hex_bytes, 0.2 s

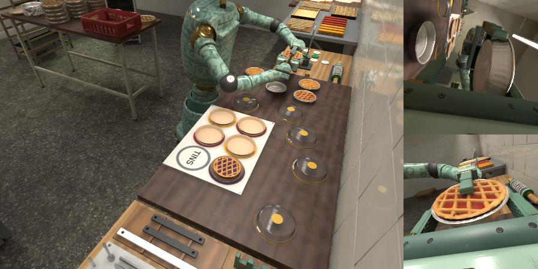R 511 626 1381, 46 0 89, 89 3 -46, 105. L 510 649 1383, -44 0 -90, 4 -100 -2, 85. Base. Camera 790, 0 66 75, 100 0 0

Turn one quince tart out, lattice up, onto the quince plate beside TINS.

8037FD7FC7FE8109F410F7D07FB8067EA8016273C0800800800
